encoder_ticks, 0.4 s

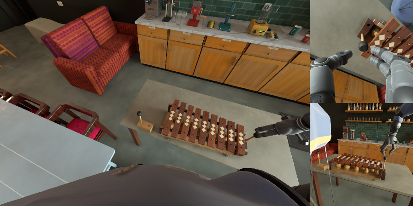R joints 81 105 -98 129 -65 -12 9, 411 -632 276, 19 2 -98, -20 98 -2, 47, tips 0 -36 176, 15 34 178, -15 34 178. Torso joints 883. Base. Camera 124 -7 929, 58 4 -82, 5 -100 -1
2973,3245,934,3514,1310,1916,2147,47,0,-36,176,15,34,178,-15,34,178,883,0,0,2048

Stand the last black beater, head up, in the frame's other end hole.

2968,3217,939,3531,1302,1902,2196,47,0,-35,176,15,34,178,-15,34,178,883,0,0,2048
